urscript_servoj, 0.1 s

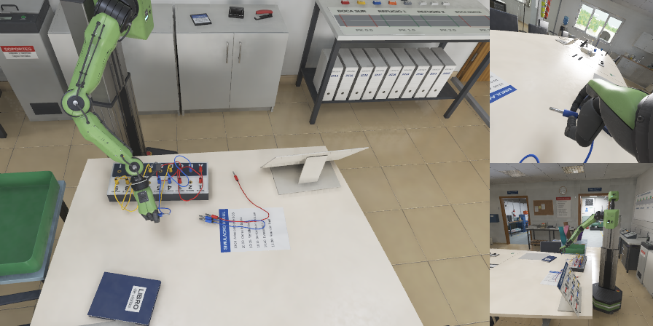R joints -27 53 72 -29 104, 302 -631 156, 23 -4 -97, 37 -92 12, 1, tips 16 35 106, 19 57 107, 7 45 63, -10 43 56. Torso joints 903. Base. Camera 630 -1282 1358, -2 63 -77, 99 13 8
servoj([-0.4686, 0.9238, 1.2569, -0.5072, 1.8074])
rq_move(252)
set_thumb([0.016, 0.035, 0.106])
set_index([0.019, 0.057, 0.107])
set_middle([0.007, 0.045, 0.063])
set_ring([-0.010, 0.043, 0.056])
set_torso([0.903])
set_base([0.000, 0.000, 0.0000])

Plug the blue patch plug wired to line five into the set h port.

servoj([-0.5412, 0.9613, 1.2472, -0.3087, 1.6012])
rq_move(255)
set_thumb([0.020, 0.049, 0.098])
set_index([0.022, 0.044, 0.099])
set_middle([0.007, 0.045, 0.062])
set_ring([-0.010, 0.044, 0.055])
set_base([0.000, 0.000, -0.0006])
